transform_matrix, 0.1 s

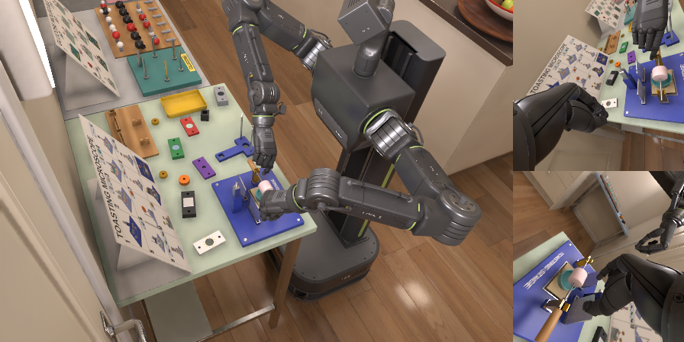R 402 74 138, 29 2 -96, 5 100 3, 28, tips 13 11 105, 13 68 106, 5 36 62, -8 34 55, -18 34 49. L 472 280 201, 0 0 -100, -67 74 0, 0, tips 12 -35 104, 20 -42 105, 5 -42 105, -8 -35 51, -18 -34 46. Base. Camera 803 759 1046, -32 -56 -76, -90 43 6
right matrix: -0.957 0.051 0.287 0.402 0.058 0.998 0.017 0.074 -0.286 0.033 -0.958 0.138; gripper: 0.028; thumb: 0.013 0.011 0.105; index: 0.013 0.068 0.106; middle: 0.005 0.036 0.062; ring: -0.008 0.034 0.055; little: -0.018 0.034 0.049
left matrix: -0.745 -0.668 0.003 0.472 -0.668 0.745 -0.004 0.280 0.000 -0.005 -1.000 0.201; gripper: 0.000; thumb: 0.012 -0.035 0.104; index: 0.020 -0.042 0.105; middle: 0.005 -0.042 0.105; ring: -0.008 -0.035 0.051; little: -0.018 -0.034 0.046
base: 0.000 0.000 0.000

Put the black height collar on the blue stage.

right matrix: -0.975 0.123 0.184 0.408 0.125 0.992 0.000 0.003 -0.182 0.023 -0.983 0.130; gripper: 0.029; middle: 0.005 0.037 0.062; little: -0.018 0.033 0.050
left matrix: -0.744 -0.668 0.003 0.473 -0.668 0.744 -0.003 0.280 0.000 -0.004 -1.000 0.201; thumb: 0.013 -0.039 0.103; index: 0.019 -0.039 0.104; middle: 0.005 -0.040 0.104; little: -0.017 -0.034 0.046
